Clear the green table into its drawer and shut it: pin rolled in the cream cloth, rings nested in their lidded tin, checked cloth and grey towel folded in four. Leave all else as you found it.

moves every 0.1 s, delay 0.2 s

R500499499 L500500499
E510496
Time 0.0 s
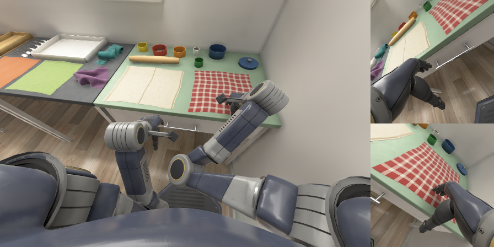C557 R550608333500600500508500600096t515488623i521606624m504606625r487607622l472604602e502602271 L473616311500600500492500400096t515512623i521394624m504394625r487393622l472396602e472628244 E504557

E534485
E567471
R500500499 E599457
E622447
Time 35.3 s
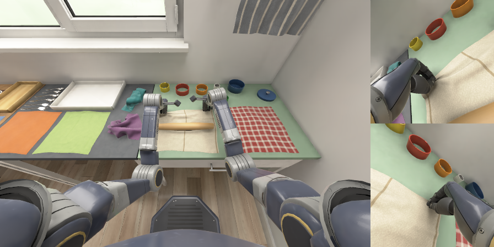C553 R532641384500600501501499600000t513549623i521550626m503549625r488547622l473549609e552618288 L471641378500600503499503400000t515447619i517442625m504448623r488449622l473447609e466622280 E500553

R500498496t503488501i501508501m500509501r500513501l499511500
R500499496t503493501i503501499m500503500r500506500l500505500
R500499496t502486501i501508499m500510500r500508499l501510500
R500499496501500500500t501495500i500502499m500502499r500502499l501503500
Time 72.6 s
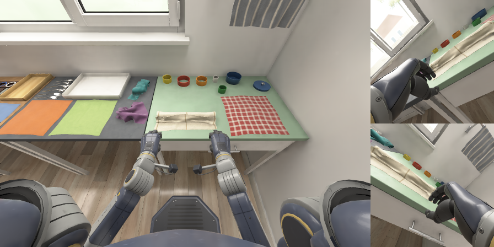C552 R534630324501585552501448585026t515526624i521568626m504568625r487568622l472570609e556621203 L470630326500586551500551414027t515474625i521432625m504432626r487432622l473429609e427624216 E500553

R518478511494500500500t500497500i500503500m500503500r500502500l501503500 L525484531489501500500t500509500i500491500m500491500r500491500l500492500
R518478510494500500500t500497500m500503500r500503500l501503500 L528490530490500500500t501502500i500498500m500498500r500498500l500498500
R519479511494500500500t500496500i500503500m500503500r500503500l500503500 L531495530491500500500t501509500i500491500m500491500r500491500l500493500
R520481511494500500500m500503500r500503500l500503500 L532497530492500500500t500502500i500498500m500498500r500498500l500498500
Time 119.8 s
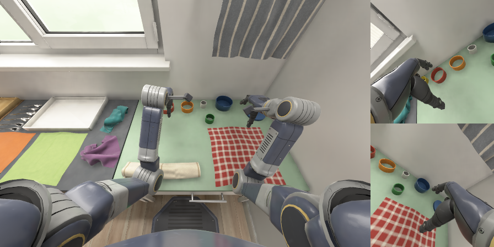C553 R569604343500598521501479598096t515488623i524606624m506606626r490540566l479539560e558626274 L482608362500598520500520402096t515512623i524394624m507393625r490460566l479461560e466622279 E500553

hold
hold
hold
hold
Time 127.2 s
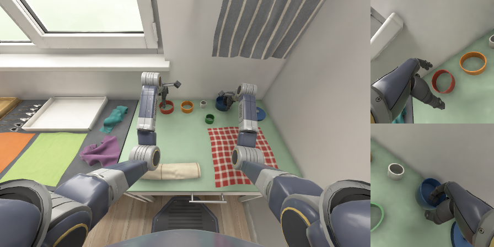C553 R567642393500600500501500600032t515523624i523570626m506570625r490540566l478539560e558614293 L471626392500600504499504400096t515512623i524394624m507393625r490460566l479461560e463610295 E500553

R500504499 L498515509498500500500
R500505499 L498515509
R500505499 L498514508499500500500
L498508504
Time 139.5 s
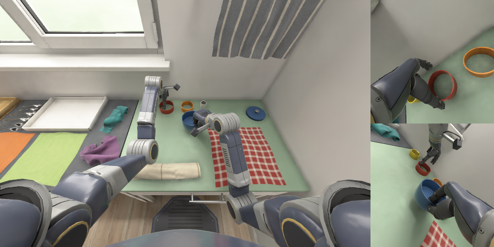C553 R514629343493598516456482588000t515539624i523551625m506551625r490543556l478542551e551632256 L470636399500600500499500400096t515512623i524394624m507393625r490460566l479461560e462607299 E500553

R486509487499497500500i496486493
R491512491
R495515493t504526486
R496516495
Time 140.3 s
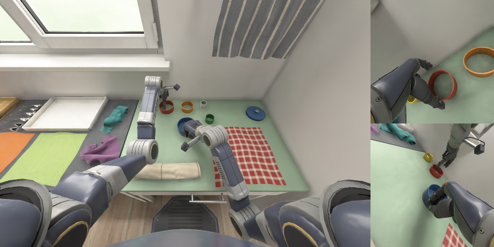C553 R505639335492599514451484586000t516545622i523549625m506547622r490543556l478542551e553633246 L470636399500600500499500400096t515512623i524394624m507393625r490460566l479461560e462607299 E500553

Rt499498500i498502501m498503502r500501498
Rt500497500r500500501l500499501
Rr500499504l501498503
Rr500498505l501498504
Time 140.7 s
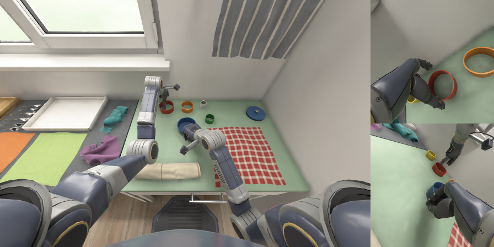C553 R504643334492599514451484586000t515543622i524550625m505548624r490544554l478543549e553633245 L470636399500600500499500400096t515512623i524394624m507393625r490460566l479461560e462607299 E500553

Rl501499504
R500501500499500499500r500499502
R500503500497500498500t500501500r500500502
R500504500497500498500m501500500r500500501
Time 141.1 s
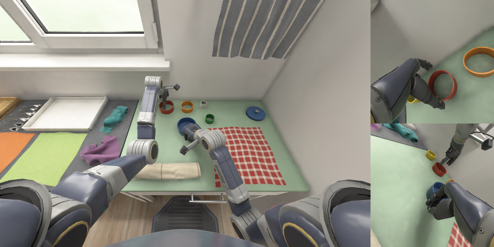C553 R504643334493599514451485586000t515541622i524550626m505550625r490542559l478541553e553633245 L470636399500600500499500400096t515512623i524394624m507393625r490460566l479461560e462607299 E500553

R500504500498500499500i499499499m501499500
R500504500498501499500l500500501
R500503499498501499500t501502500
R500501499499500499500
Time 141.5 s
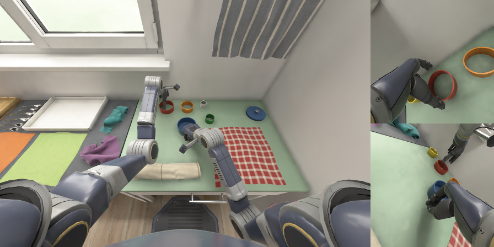C553 R504645334495599509451489586000t515541623i524550625m506550625r490542560l478541554e553633247 L470636399500600500499500400096t515512623i524394624m507393625r490460566l479461560e462607299 E500553

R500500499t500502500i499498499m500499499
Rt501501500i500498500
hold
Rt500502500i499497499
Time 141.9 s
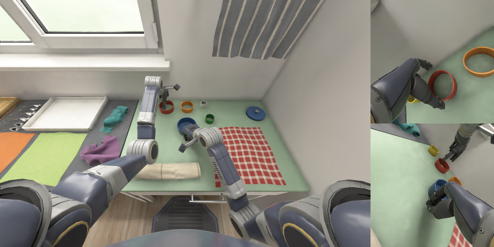C553 R504646334496600508451491587000t515542623i524550625m506550625r490542560l478541555e553633248 L470636399500600500499500400096t515512623i524394624m507393625r490460566l479461560e462607299 E500553

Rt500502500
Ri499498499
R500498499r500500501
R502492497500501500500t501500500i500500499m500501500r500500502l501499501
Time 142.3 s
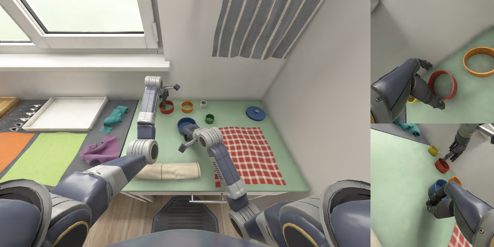C553 R504646334496600508451491587000t515542624i524550625m506550625r490542560l478541555e553633248 L470636399500600500499500400096t515512623i524394624m507393625r490460566l479461560e462607299 E500553

R504486496500502500500t500496500i500505500m500505500r500498503l501498503
R504483495500503500500t500493500i502510501m500508500r500498504l500499504
R504483495500503500500i501506500
R505484496499502500500t500494501i500506500m500507501r500500502l500500502
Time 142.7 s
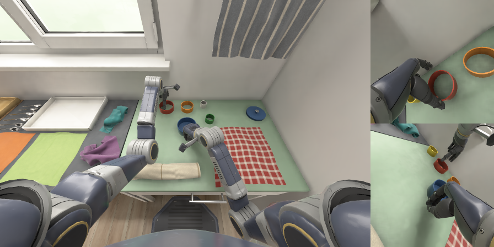C553 R505642333496600508453491588000t515540624i524553625m506553625r490540563l479539557e552633249 L470636399500600500499500400096t515512623i524394624m507393625r490460566l479461560e462607299 E500553

R508486498499503500500t500495501i499504500m500505501r500500502
R512487501500504500500t500495501i499505500m500505500
R515489504500505500500t500496500i500504500m500504500
R519491507500505500500t500495500i500505500m500504500
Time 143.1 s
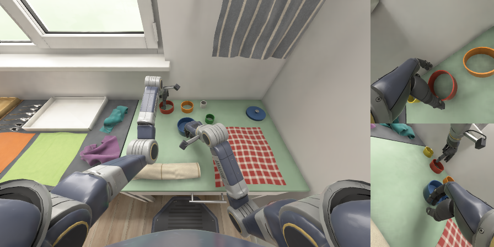C553 R508635332496600507457492590014t515533624i524561626m506561626r490540566l478539560e552633251 L470636399500600500499500400096t515512623i524394624m507393625r490460566l479461560e462607299 E500553

R522493509500506500500m500503500
R524493510500506500500t500495500i500505500m500505500
R524493511499506500500
R524494511499506500500t500495500i500505500m500505500
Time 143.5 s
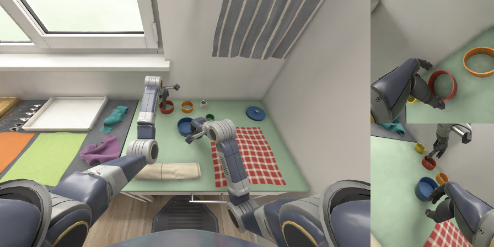C553 R517632336497600508465492593024t515527624i524566626m506566625r490540566l478539560e551632254 L470636399500600500499500400096t515512623i524394624m507393625r490460566l479461560e462607299 E500553

R524495510500506499500
R524494510500506499500t500495500i500504500m500504500
R524493511500506500500i500503500m500504500
R524493511500507500500t500495500i500505500m500505500
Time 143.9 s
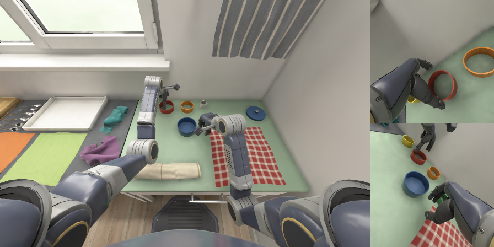C553 R526630340498600507472492596033t515523624i524571626m506571626r490540566l478539560e551632256 L470636399500600500499500400096t515512623i524394624m507393625r490460566l479461560e462607299 E500553

R524494510500507500500
R524494511500506500500t500495500i500505500m500505500
R524493511500506499500
R524493510500506499500t500495500i500505500m500505500
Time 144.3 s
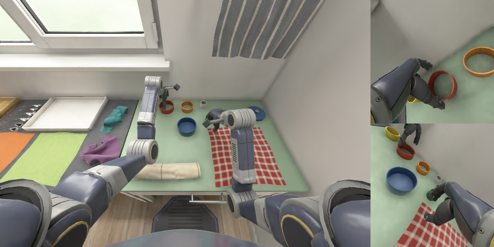C553 R537627345498600507482493598043t515518624i524576626m506576626r490540566l478539560e552631261 L470636399500600500499500400096t515512623i524394624m507393625r490460566l479461560e462607299 E500553

R524494510500506500500
R524493511500506500500t500494500i500505500m500505500
R523493511500506500500
R524494510500506500500t500495500i500505500m500505500
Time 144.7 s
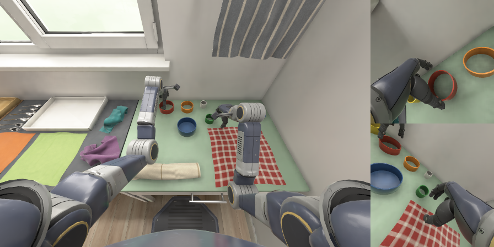C553 R549624350499600507492493599054t515512624i524582626m506582626r490540566l478539560e553629268 L470636399500600500499500400096t515512623i524394624m507393625r490460566l479461560e462607299 E500553

R521495509500506499500
R513496505
hold
hold
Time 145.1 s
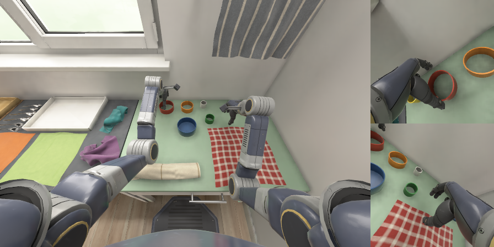C553 R558622355500600506501494600065t514507624i524587626m506587626r490540566l478539560e555627272 L470636399500600500499500400096t515512623i524394624m507393625r490460566l479461560e461607299 E500553

hold
hold
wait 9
L500506498
L500512498
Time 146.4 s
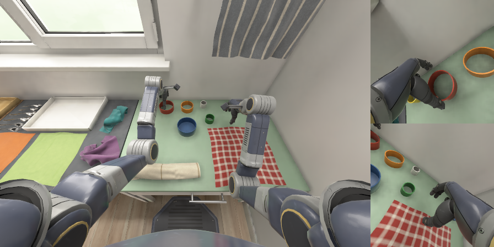C553 R559622355500600507501493600065t514507624i524587626m506587626r490540566l478539560e555627272 L470636399500600500499500400096t515512623i524394624m507393625r490460566l479461560e462607299 E500553

L500515498
L500514499
L500511499
L499508499
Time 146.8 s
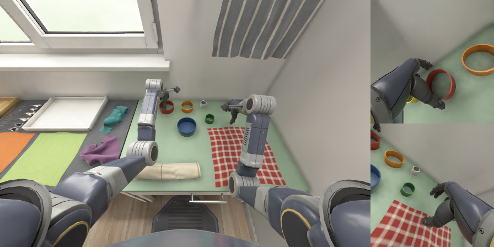C553 R559622355500600507501493600065t514507624i524587626m506587626r490540566l478539560e555627272 L470641399500600500499500400096t515512623i524394624m507393625r490460566l479461560e461609297 E500553

L499508498
L500507499
L500504499
hold
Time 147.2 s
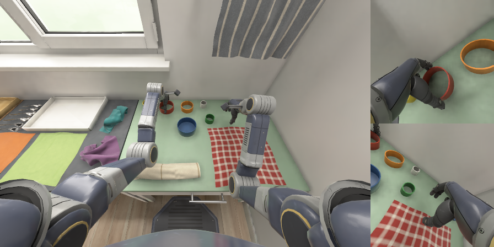C553 R559622355500600507501493600065t514507624i524587626m506587626r490540566l478539560e555627272 L470645399500600500499500400096t515512623i524394624m507393625r490460566l479461560e461610297 E500553

hold
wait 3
L500498498
hold
L500499499
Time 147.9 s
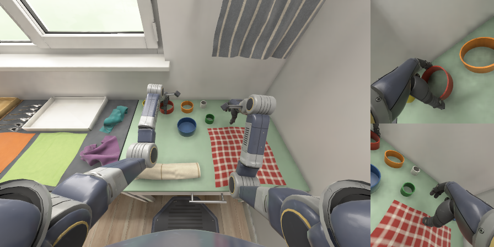C553 R559622355500600507501493600065t514507624i524587626m506587626r490540566l478539560e555627272 L470646399500600500499500400096t515512623i524394624m507393625r490460566l479461560e461610296 E500553

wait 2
Lt500490501i500509501m500505500
hold
Lt500491501i500508501m500505500
Lt500499501i500501501m500505500
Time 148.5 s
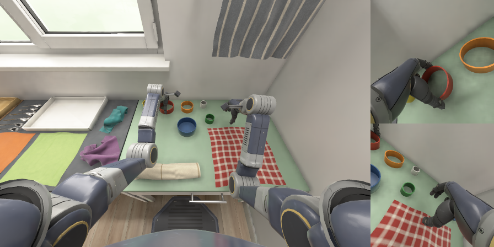C553 R559622355500600507501493600065t514507624i524587626m506587626r490540566l478539560e555627272 L470646399500600500499500400095t515507624i524398625m507396625r490460566l479461560e461610296 E500553

Lt500492502i500507502m500503501l500500499
Lt501483502i499510502m500505501r500500497l500500497
Lt501475502i499512502m500507501l501500497
Lm500508500r500500497
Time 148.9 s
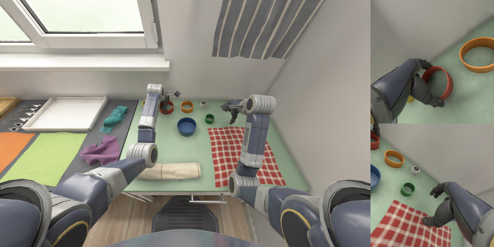C553 R559622355500600507501493600065t514507624i524587626m506587626r490540566l478539560e555627272 L470646399500600500499500400094t515508624i524399625m506399625r490460566l479461560e461610296 E500553

Lt501479501i499513502m500509500r500500497l501499497
hold
Lr500500497
Lr500500497l500500498
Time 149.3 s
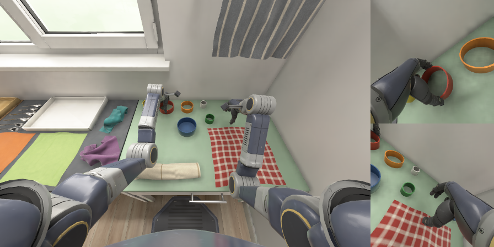C553 R559622355500600507501493600065t514507624i524587626m506587626r490540566l478539560e555627272 L470646399500600500499500400091t515505624i524399625m506399625r490460562l479460556e461610296 E500553

hold
L499496499r500499497l500500498
L500490498
L501484498
L501482498500500501500t500479502r500499499l500499499
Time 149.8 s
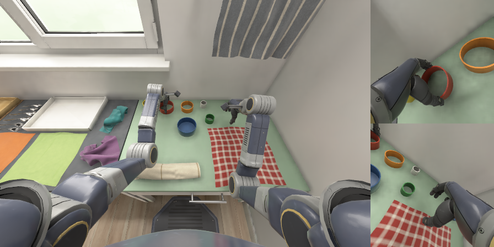C553 R559622355500600507501493600065t514507624i524587626m506587626r490540566l478539560e555627272 L470645399500600500499500400091t515505624i524399625m506399625r490459558l479460553e461610297 E500553

L502483496
L505484493
L508486488500501500500r499499499l500499499
L513488483500503500500
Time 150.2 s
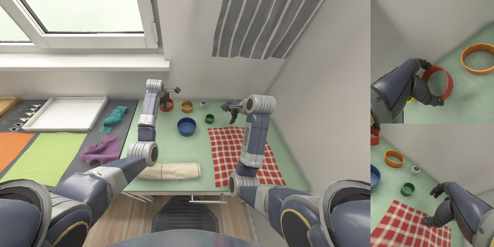C553 R559622355500600507501493600065t514507624i524587626m506587626r490540566l478539560e555627272 L471638398499600500499500400091t515505624i524399625m506399625r490458557l478459551e462609297 E500553

L517490479500504500500
L518491476500504500500
L518492475499504500500
L518492476499503500500
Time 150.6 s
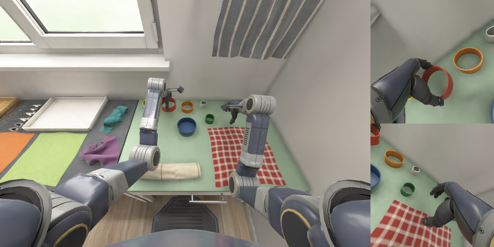C553 R559622355500600506501494600065t514507624i524587626m506587626r490540566l478539560e555627272 L476633392499600501496500400091t514505624i524399625m506399625r490458556l478458551e463612294 E500553

L519492477500503500500
L518495477500504500500
L516497478
L515499479499503499500
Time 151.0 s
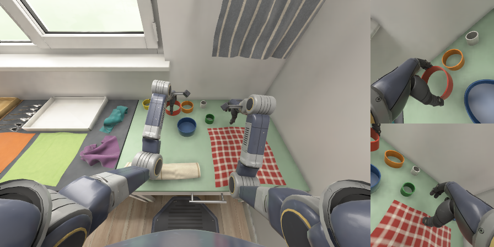C553 R559622355500600506501494600065t514507624i524587626m506587626r490540566l478539560e555627272 L485630380499600501490500401091t514505624i524399625m506399625r490458556l478458551e466617287 E500553

L514500481499503500500
L514502481500503500500
L514502481500502500500
L514502481500502500500
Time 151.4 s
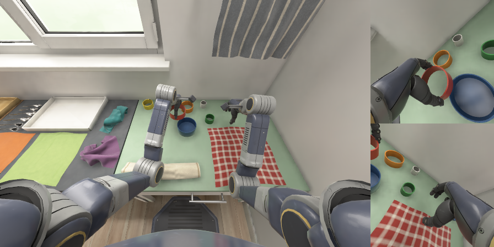C553 R559622355500600507501493600065t514507624i524587626m506587626r490540566l478539560e555627273 L491630372499600500485500401091t514505624i524399625m506399625r490458556l478458551e467620282 E500553

L514503481500503500500
L514503481499503500500
L513502481499503500500
L514502482t502478502r500499500
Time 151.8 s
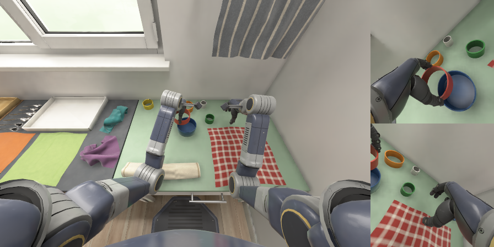C553 R559622355500600507501493600065t514507624i524587626m506587626r490540566l478539560e555627273 L498632364499600500482500402091t514505624i524399625m506399625r490458556l478458551e467622277 E500553

L512502484500502499500
L506501491
hold
hold
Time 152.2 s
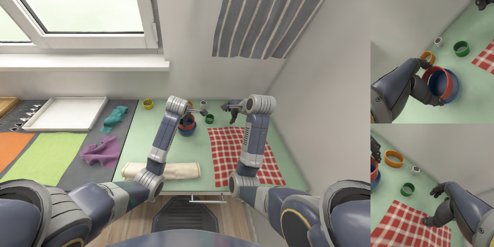C553 R559622355500600507501493600065t514507624i524587626m506587626r490540566l478539560e555627273 L503632357500600500479500402091t515505624i524399625m506399625r490457556l478458551e467624274 E500553

L499499499
hold
L499501499
L499504499
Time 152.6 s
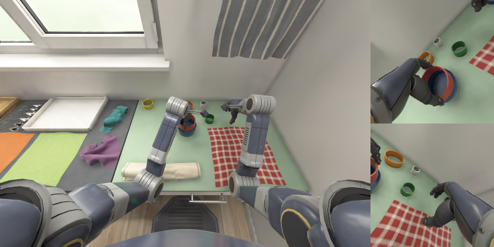C553 R559622355500600507501493600065t514507624i524587626m506587626r490540566l478539560e555627273 L503633357500600500478500402091t515505624i524399625m506399625r490457556l478458551e467624274 E500553

L499506499
L500505499
L500505500
L500505500
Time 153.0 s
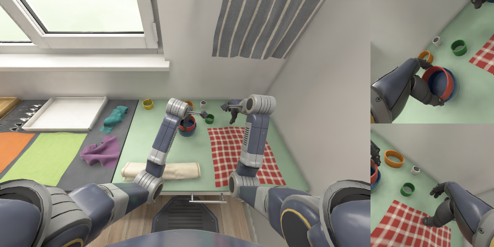C553 R559622355500600507501493600065t514507624i524587626m506587626r490540566l478539560e555627273 L503635357500600500478500402091t515505624i524399625m506399625r490457556l478458551e466625273 E500553

L499505499
L499505499
L499506499
L499505499
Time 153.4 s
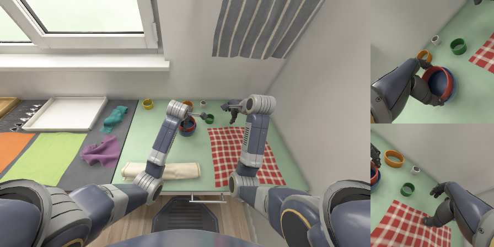C553 R559622355500600507501493600065t514507624i524587626m506587626r490540566l478539560e555627273 L503637357500600500478500402091t515505624i524399625m506399625r490457556l478458551e465625272 E500553

L499503499
hold
hold
Lt500482502i498511502m500508501
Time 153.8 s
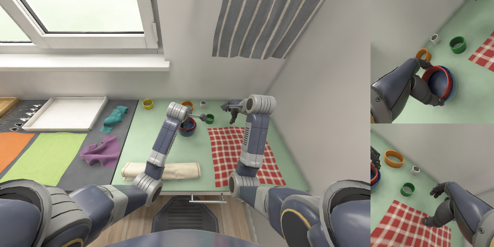C553 R559622355500600507501493600065t514507624i524587626m506587626r490540566l478539560e555627273 L503639357500600500478500402091t515505624i524399625m506399625r490457556l478458551e465626271 E500553

Lt500493501i499504501m500503500
Lt500501500i500499500m500499500
Lt500502500i500498500m500498500
Lt500502500i500497500m500497500
Lt500503500i500497500m500496500
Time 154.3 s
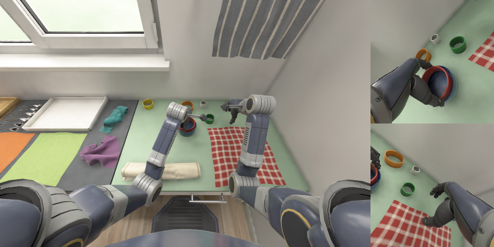C553 R559622355500600507501493600065t514507624i524587626m506587626r490540566l478539560e555627273 L503639357500600500478500402094t515507624i524398625m506398625r490457556l478458551e465626271 E500553

Lt500505499i500497499m500497500r500502503l500501503
Lr500503504
Lt500502500i500499500r500502506l501502506
L500500499l500501503
